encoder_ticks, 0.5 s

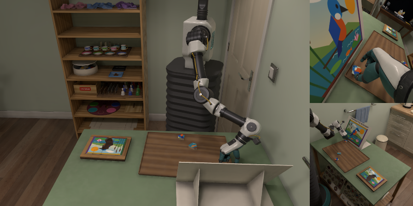R joints 16 32 59 -2 -101 144, 313 -610 67, 9 -23 -97, -91 -41 1, 30, tips 15 16 124, 15 78 126, 7 44 74, -10 41 66, -22 39 60. Torso joints 446. Base. Camera 340 -1546 898, -35 80 -48, 92 40 -1
2230,2416,2724,2020,894,3686,30,15,16,124,15,78,126,7,44,74,-10,41,66,-22,39,60,446,0,0,2048

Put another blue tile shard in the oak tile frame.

2238,2407,2689,2011,923,3689,30,15,17,124,15,78,126,7,44,74,-10,41,66,-21,39,60,446,0,0,2048
